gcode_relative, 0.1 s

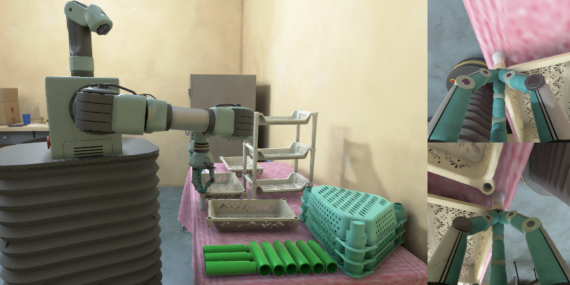R 416 51 81, 0 1 -100, -81 58 0, 0, tips 0 -7 146, 5 2 146, -6 2 146. L 514 310 79, 1 0 -100, 100 -9 1, 0, tips 0 7 146, 5 -4 146, -7 -3 146. Base. Camera -30 -961 459, 43 88 -17, 90 -44 1

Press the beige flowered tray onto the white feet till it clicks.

T1 G91 G1 X-0.4 Y-0.2 Z-3.3 A0.0 B0.0 C0.0 S34.4
T1 M100 (thumb) 0.0 1.2 -1.0
T1 M100 (index) -1.9 -1.1 -1.9
T1 M100 (middle) 1.5 -0.7 -1.9
T2 G91 G1 X0.2 Y-0.4 Z-1.4 A0.0 B0.0 C0.0 S32.7
T2 M100 (thumb) 0.0 -4.1 -3.5
T2 M100 (index) -4.5 2.6 -5.5
T2 M100 (middle) 4.8 2.9 -5.8
